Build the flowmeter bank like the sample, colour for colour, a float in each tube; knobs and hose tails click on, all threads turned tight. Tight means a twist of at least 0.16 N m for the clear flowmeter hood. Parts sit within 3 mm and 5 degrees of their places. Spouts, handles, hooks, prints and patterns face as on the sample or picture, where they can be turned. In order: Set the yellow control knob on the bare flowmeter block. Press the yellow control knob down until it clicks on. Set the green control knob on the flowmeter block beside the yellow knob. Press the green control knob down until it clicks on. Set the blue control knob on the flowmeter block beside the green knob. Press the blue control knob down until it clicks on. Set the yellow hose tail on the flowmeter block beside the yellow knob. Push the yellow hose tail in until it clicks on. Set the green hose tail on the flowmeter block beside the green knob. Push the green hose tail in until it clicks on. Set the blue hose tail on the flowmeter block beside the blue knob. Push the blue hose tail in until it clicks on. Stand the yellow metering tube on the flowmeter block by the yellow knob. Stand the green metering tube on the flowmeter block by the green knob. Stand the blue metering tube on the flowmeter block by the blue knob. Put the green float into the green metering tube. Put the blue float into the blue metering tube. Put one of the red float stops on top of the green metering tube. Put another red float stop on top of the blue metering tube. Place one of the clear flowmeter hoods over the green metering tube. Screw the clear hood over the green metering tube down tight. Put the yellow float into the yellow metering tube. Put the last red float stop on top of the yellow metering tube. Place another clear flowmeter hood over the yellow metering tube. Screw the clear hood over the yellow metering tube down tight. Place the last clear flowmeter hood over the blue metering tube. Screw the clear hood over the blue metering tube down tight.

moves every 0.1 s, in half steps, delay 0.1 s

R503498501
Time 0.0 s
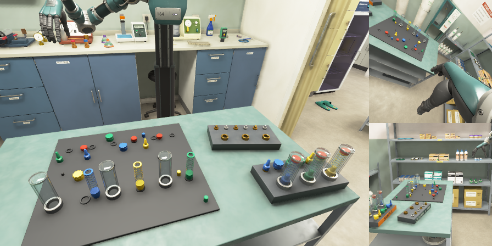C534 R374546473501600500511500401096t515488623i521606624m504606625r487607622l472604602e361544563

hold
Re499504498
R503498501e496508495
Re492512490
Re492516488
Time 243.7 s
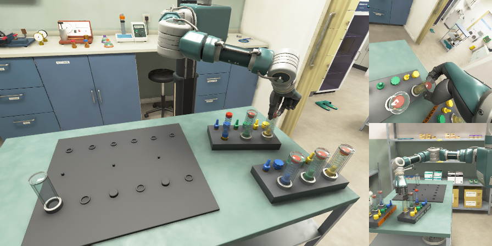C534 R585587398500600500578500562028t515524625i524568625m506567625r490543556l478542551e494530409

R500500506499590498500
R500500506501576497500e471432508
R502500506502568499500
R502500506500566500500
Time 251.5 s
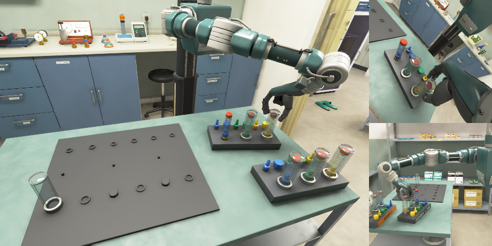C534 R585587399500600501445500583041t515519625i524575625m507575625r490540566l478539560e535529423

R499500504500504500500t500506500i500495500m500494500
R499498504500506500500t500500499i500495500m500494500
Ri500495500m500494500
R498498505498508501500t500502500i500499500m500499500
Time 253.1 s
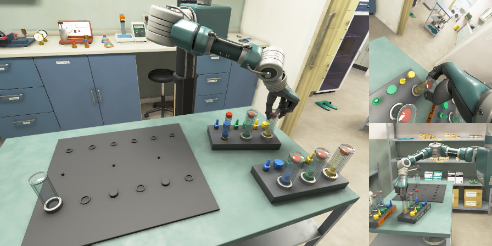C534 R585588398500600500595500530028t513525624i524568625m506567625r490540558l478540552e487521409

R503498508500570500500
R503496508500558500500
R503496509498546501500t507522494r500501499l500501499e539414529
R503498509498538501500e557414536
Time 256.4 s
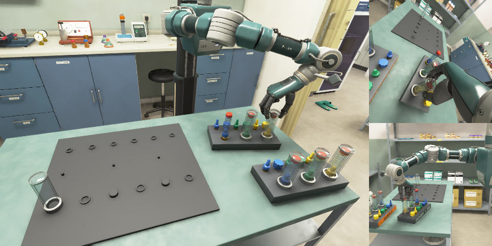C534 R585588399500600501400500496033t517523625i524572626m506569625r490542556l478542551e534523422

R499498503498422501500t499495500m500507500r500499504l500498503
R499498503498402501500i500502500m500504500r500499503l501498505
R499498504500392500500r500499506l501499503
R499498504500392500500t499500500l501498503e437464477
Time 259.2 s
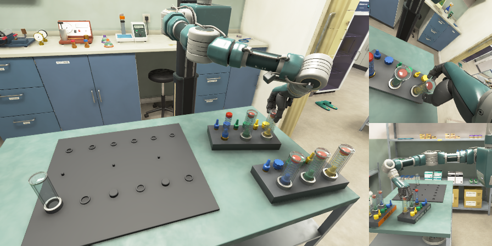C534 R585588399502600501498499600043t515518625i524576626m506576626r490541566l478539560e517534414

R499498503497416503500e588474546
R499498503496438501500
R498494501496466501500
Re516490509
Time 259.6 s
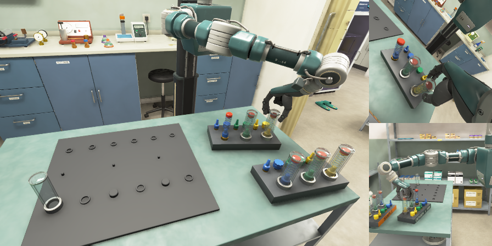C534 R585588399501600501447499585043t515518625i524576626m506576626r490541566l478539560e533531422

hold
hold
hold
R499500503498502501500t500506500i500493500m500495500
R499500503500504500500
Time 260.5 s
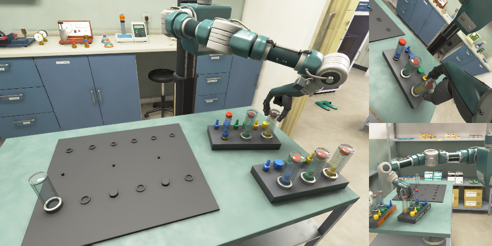C534 R585588398500600501448499585031t515522625i524569626m506568626r490541566l478539560e534530422

R499500504500528500500t500508498i499494498m500498499
R499500503498552501500t501517496i499490498m500496498r500500497l501500498
R499500503500580500500t502521495i499489498m500494497
R499498503500598500500t503518496r500500497l501500497
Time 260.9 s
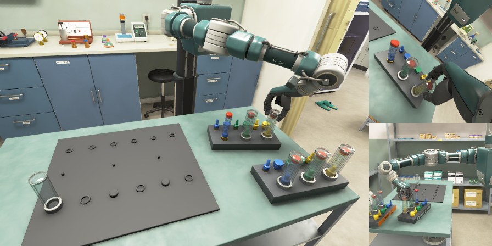C534 R585588399500600500466500594029t514523625i524567625m506567625r490541565l478539559e530530420

R499498503499608498500t504520495i498489497m500492497r500500497
R499498503499610498500t505522495i497488497m499491497l501500498e377490462
R499498503499612498500t506524493i497487496m499490496r500500497l500500498
R499498504500612500500l500500498e387474485
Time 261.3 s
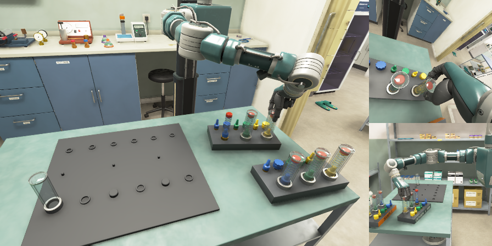C534 R585588398500600500538500593028t513524625i525567626m506567625r490541562l479539556e507530411

R499498504499608498500i498486496r500501497l500500498
R499498504499604498500l500501498e422450501
R500496506499592498500
R500496506499578498500r500501498l500501498
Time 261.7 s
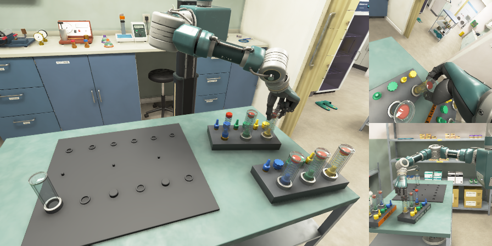C534 R585588398500600500592500540028t514524624i524567626m506567625r490541558l479540553e487523409

R501498508500568500500e501418516
R501498508500560500500e524408521
R503498508500554500500r499501499l500501499
R501498508498548501500
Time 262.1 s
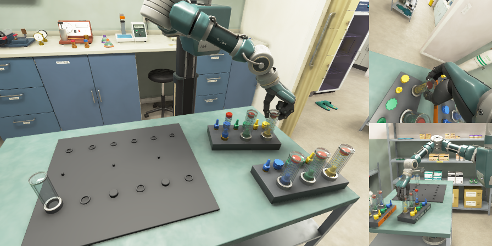C534 R585588398500600500599500490028t513524624i524567626m506567625r490542557l478541551e486506412

R501496508498546501500e546436529
R501498508499546503500t507523493e523476513
R501498508501558502500e501522491
R501498508500572500500e497550478
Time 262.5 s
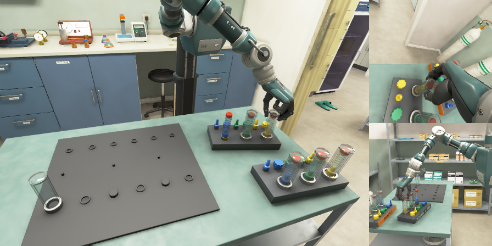C534 R584588398500600500590500457028t513525624i524567626m505567625r490543556l478542551e493494417

R501498508498584501500e520546483
R503498508498596501500e556522498
R505498509499604503500t506521494i497484496m500489496e584504510
R504498507501610502500e596504516
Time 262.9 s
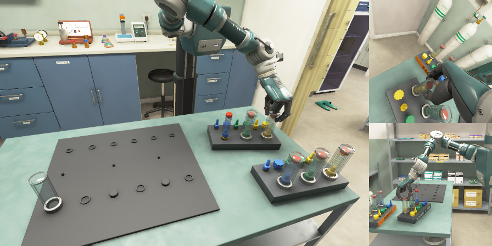C534 R584588398501600500551500414028t515525624i525568626m505567625r490543556l478542551e497501415

R504498507501610502500e588532510
R504498507501610502500e574568500
R502498506501610502500
R502498506501610502500
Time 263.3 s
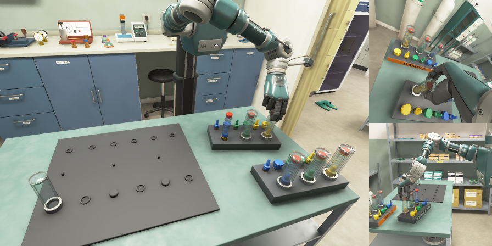C534 R584588398501600500476500403028t516525624i524568626m505567625r490543556l478542551e514507416

R504498505501610504500t503522493i498484495e579532528
R504500505501610502500
R504498505501608502500
R504498505502598499500e543560515
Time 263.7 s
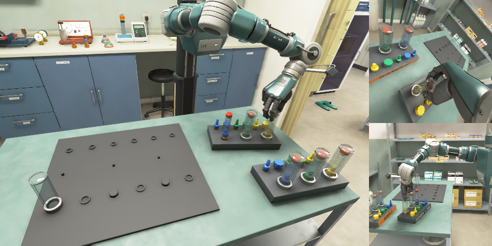C534 R584588398500600500414500449028t516525624i524568626m505566625r490543556l478542551e528515420

R501498504502578499500
R501498504500544500500
hold
Rt502522494
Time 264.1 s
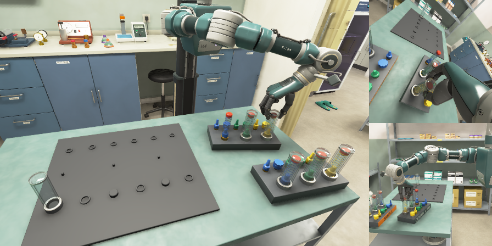C534 R585588399500600500400500501028t516524624i525567626m505566625r490543556l478542551e534524422

hold
Rt501515497i498490498m500494498
R501498504500496500500t500504499i500498499m500499499
Rt500499500i500501500m500501500
R501500504500494500500t500499500i500501500m500501500
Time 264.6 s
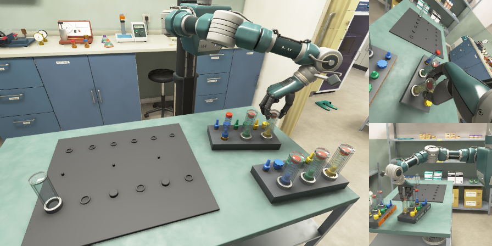C534 R585588399500600500400500501030t516523625i525569626m505567625r490543556l478542551e534524422

R501500504500488500500t500498500i500501500m500502500e499508498
R501498502500466500500t500498500i500502500m500502500e489508491
R501500502500442500500t500494500i499507500m500507500r500499502l500499501
R499498503500416500500t499496500i499506499m501508500r501497503l501497503
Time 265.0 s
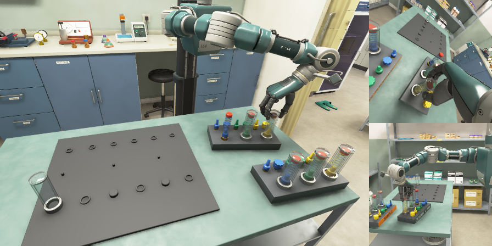C534 R585588399500600500401500484035t516521625i525572626m505570625r490543556l478542551e533525421

R499498503500398500500i499503499r500498506l500499504
R499498503500392500500t499500500m501501500r500499504l501499503e442460478
R501498504500390500500i500499500m500499500l501500505
R501498504498390501500r500500502l501499504
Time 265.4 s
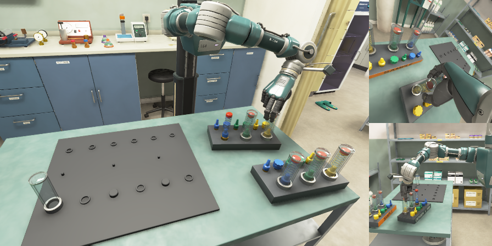C534 R585588398500600500436500423044t516518625i524576625m506576625r490540561l478540555e523519417

R501498504499390498500r500500502l500500504e416474478
R499498503499392498500r500500502l500500502
R499498503500392500500r500500502e408488483
R499498504500390500500r500500502
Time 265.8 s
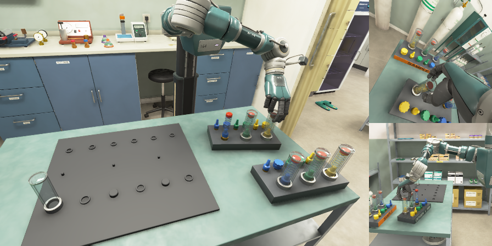C534 R585588399500600500510500401043t515518625i524575625m506576625r490540564l478539559e506513413

R501498504500392500500e410504490
R501500502499402498500
R501500502499410498500
R501500502500420500500e462504500
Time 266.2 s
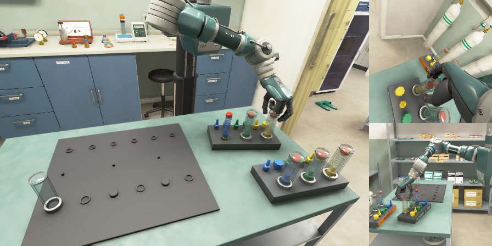C534 R584588399499600499575500434043t515518625i524575625m506576625r490540566l478539560e488513411

R502500499502428499500
R504498499501434497500
R502498499499436498500
R500500500498432501500e490578491
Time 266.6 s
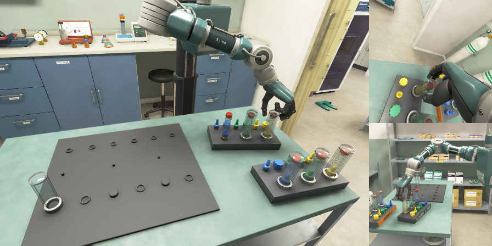C534 R585588399500600500598500479043t515518625i524575625m506576625r490540566l478539560e482515411

R499500503500430500500
R499502503500424500500
R501500502498414501500
R501500504498404501500
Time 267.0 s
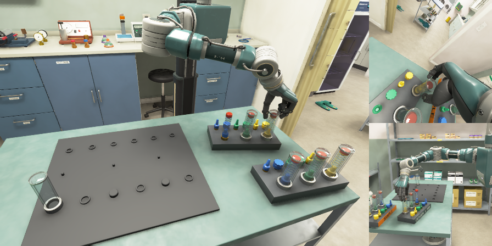C534 R584588398500600500595500531043t515518625i524575625m506576625r490540566l478539560e483529409

R501500504500396500500
R501500504500392500500e611518511
R501500504500388500500
R501500504498388501500
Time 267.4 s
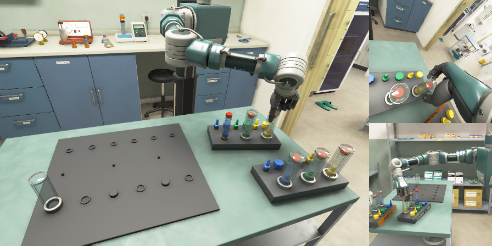C534 R585588399501600501549499587043t515518625i524575625m506576625r490540566l479539560e500536410

R499500504498388501500e631488542
R499498503496392501500
R499496503496404501500
R499500504497420503500e582470544
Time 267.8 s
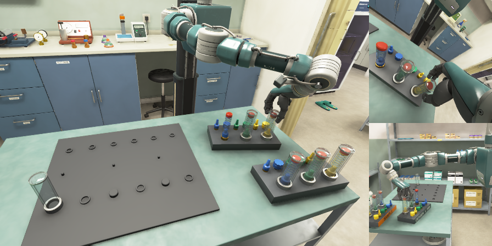C534 R585588399502600501474499597043t515518625i524575625m506576625r490540566l479539560e524535417

R498498501497446503500
hold
hold
R496500501498500501500
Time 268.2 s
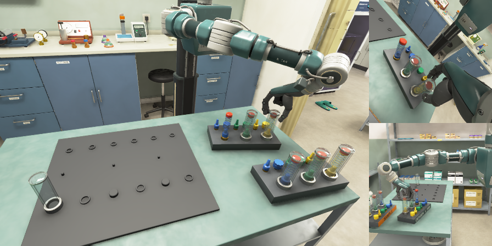C534 R585588399500600501445499584043t515518625i524575625m506576625r490540566l479539560e535530422

hold
Rt500502500i500499500m500499500
Rt500505500i500495500m500495500
R499500504500504500500t500505500
R499500504500506500500t500505500i500495500m500495500
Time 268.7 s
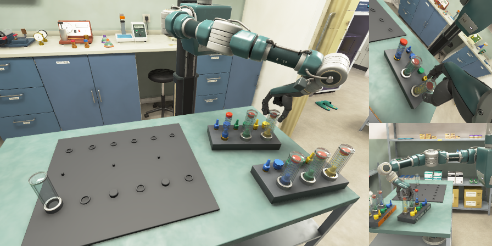C534 R585588399500600501445499584039t515520625i524574625m506574625r490540566l479539560e535530422

R499500504500506500500t499500500i500495500m500495500
R499498504500504500500t500499500i500495500m500495500
R499498504500504500500i500499500m500495500
R499500504500522500500t500507499i499497499m500498499
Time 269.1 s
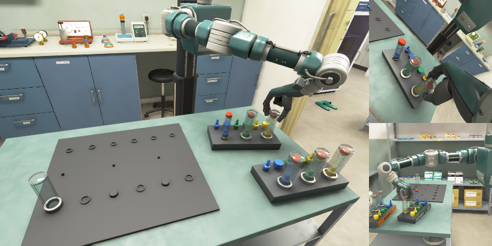C534 R585588399500600501449499586032t515521625i524568626m506568626r490540566l479539560e534531422

R499500503498546501500t501515497i499493498m500495497r500501498l500500498
R499500503500572500500t501517496i499492498m500494497r500500497l501500497e440500467
R499500503500594500500t502516496i499492498m500493497r500500497
R498498505500606500500t503517495i498490497m500492497r500500497l501501497
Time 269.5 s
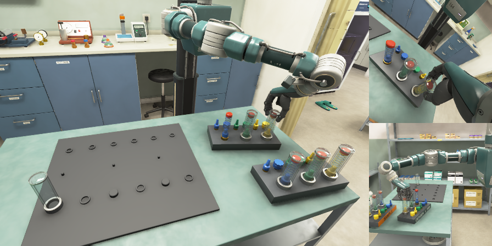C534 R585588398500600500476500597029t514524624i524568625m506567625r490541564l479539558e527531418

R499498504499610498500t503519495i498489497m500491497r500500497
R499498504499610498500t504521494m499490496r500500497l500500498e375494468
R499496504499610498500m499490497r500501497l500500498
R499496504499610498500l500500498e399468490
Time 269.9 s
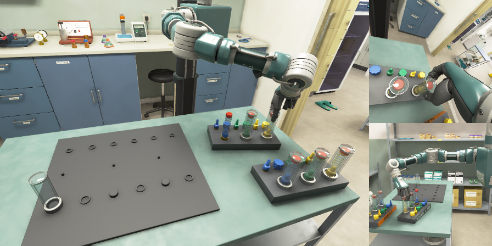C534 R585588398500600500550500586028t513524624i524567625m506567625r490540560l479540555e503530410

R499496504499608498500r500501497l500501498
R499496504499596498500e442442505
R500496506501580497500
R500496506499572498500t505520495i498489497r500501499l500501499
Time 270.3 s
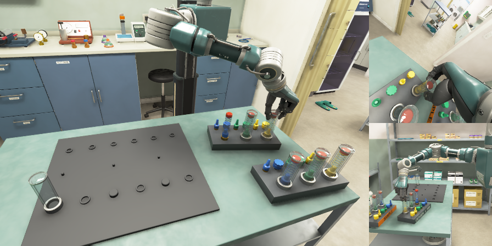C534 R585588398500600500596500529028t513524624i524567625m505567625r490541557l478541552e485521409

R501496508500566500500e517408520
R503496508498558501500
R503496508498552501500
R501498508499548503500e537442523
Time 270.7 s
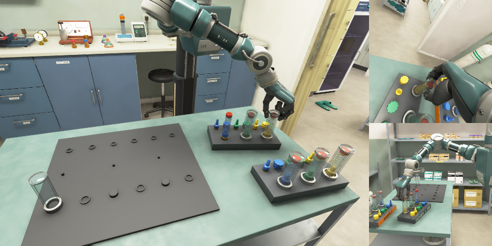C534 R585589398501600500598500481028t513524624i524567625m505567625r490542556l478542551e487503413

R501498508501550502500e519488506
R501498508501564502500e500530487
R501498508498576501500e501554478
R503498508498588501500e526544485
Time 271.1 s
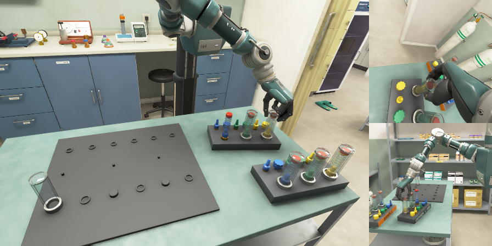C534 R584589398500600501584501445028t513525624i524568625m505567625r490542556l478542551e491498415

R503498508498600501500e563520500
R503498508499606503500e586504511
R503498508499610503500e597502518
R504498505501610502500e591526513
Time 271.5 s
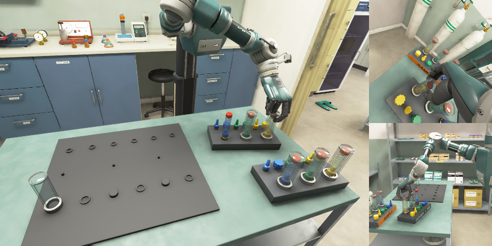C534 R584589398501600500530500405028t514525624i524568625m505567625r490542556l478542551e501504414

R502498506501610502500e584548510
R502498506501610502500
R502498506501610502500e582538523
R502498506501610502500e579532528
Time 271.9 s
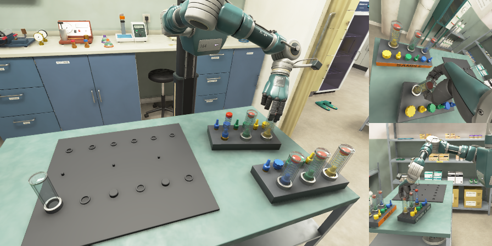C534 R584589398501600500454500411028t515525624i524568625m505567625r490542556l478542551e518511417

R502498506501610502500
R502498506501606502500
R502498506501594502500e539564514
R501498504501570502500
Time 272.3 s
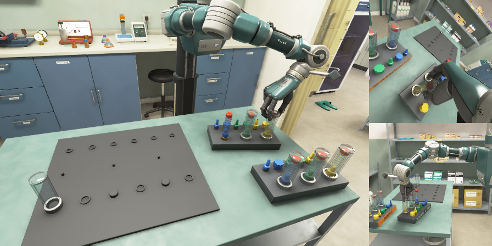C534 R585588398500600500405500470028t516525624i524568625m505567625r490542556l478542551e531518421

R501498504503538501500
R500498506500512500500
R500498506
hold
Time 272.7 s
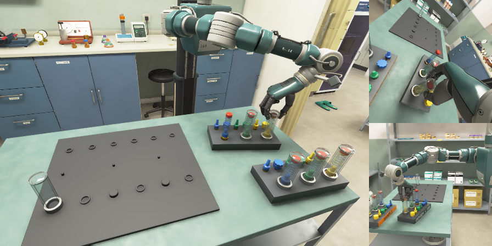C534 R585588398500600500400500502028t514525624i524568625m506567625r490542556l478542551e534525422

Rt502511498i499493499m500494498
R501498504500496500500t500501500i500499500m500499500
Rt500499500i500501500m500501500
R501500504500494500500t500499500i500502500m500501500
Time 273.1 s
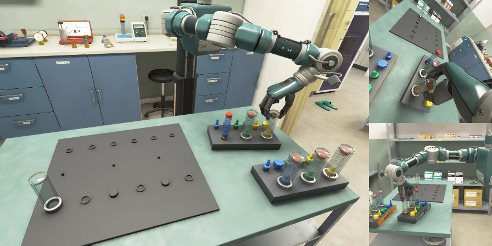C534 R585588398500600500400500500030t514523625i524569626m506568626r490542556l478542551e534525422

R501500504500484500500t500498500i500502500m500502500e495506498
R499500504500464500500t500498500i500502500m500502500
R499498504500442500500t500495500i499506500m500507500r500499502l500499501
R501496502500420500500t501496500i499505500r500498506l500500503
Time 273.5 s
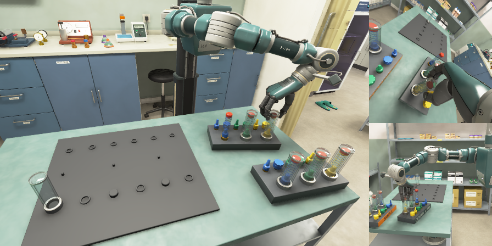C534 R585589399500600500402500482035t514521625i525572626m506570626r490542556l478542551e532525421

R501498502500406500500t501498500i499502500m500504500l500499504
R499498503498400501500
R499500503497398499500r500500502l501497504
R501498502499398498500r500500502l501498503e433470478
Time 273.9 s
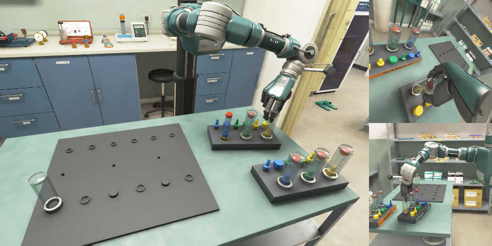C534 R585588399499600500434499425043t515518624i523575626m506576626r490540562l478540555e523519417

R501498502500400500500r500500502l501499503
R501498502500400500500r500500502
R501498504500400500500r500500502e414486483
R499498503500400500500
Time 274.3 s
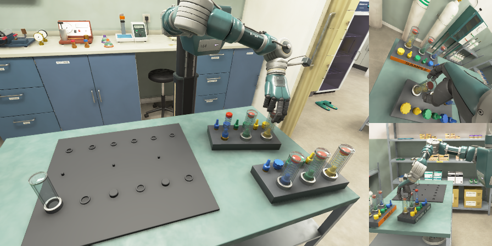C534 R585588398500600500501500400043t515518625i523575626m506576626r490540565l479539559e508514413

R501498504500404500500
R501500502499414498500e428506493
R501500502499436498500
R501498502499468498500
